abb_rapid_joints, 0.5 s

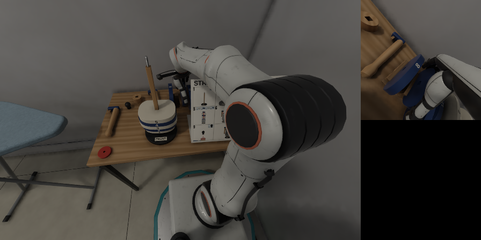R joints -10 2 105 -29 50 -6, 620 58 68, -7 -21 -97, 99 12 -10, 136, tips 21 -24 171, 30 156 173, 6 156 174, -17 157 169, -40 153 142. Torso joints 195. Base. Camera 17 147 538, 64 -8 -76, -13 -99 0
MoveAbsJ [-9.6,1.8,104.6,-29.3,50.4,-6.0], vmax, fine, tool0;
g_MoveTo 136.3;
Set_thumb [21.3,-23.8,170.8];
Set_index [30.1,156.0,172.8];
Set_middle [5.8,155.8,174.4];
Set_ring [-17.3,156.8,168.7];
Set_little [-39.8,152.6,142.2];
Set_torso [195.3];
Set_base [0.0,0.0,0.0];

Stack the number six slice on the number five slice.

MoveAbsJ [-9.4,3.2,103.0,-29.1,50.4,-6.3], vmax, fine, tool0;
g_MoveTo 123.5;
Set_thumb [21.8,3.3,177.2];
Set_index [29.5,138.1,179.1];
Set_middle [5.7,144.9,177.9];
Set_ring [-18.2,147.5,172.6];
Set_little [-39.7,145.8,146.6];
